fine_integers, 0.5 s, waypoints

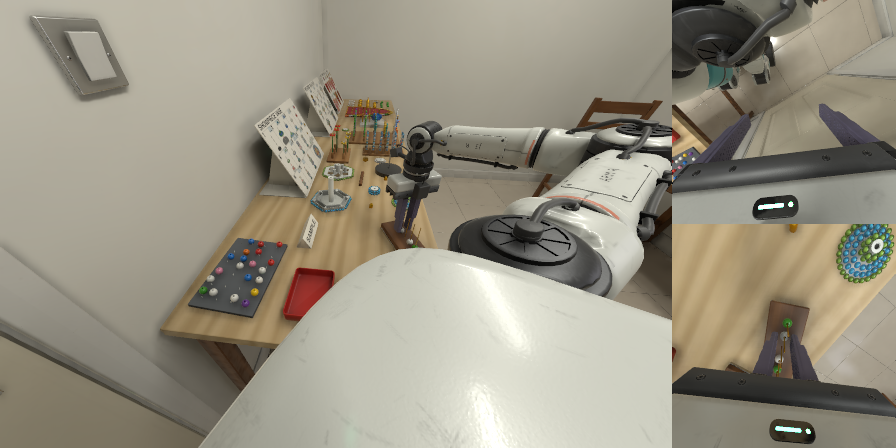R 203 -623 52, 0 0 -100, -66 -75 0, 24. L 195 285 290, 0 0 -100, 0 100 0, 128. Base. Head -60 39. Camera 113 -74 487, 39 -67 -64, -87 -50 0
20291,-62271,5224,-29394,11062,-77,2354,19487,28462,29005,-2,31415,3,12800,0,0,0,-10454,6880

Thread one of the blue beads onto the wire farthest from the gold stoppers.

21547,-60657,14235,-29392,11057,-47,2354,19463,28485,28985,2,31412,4,12800,-2,-6,-1,-10450,6880
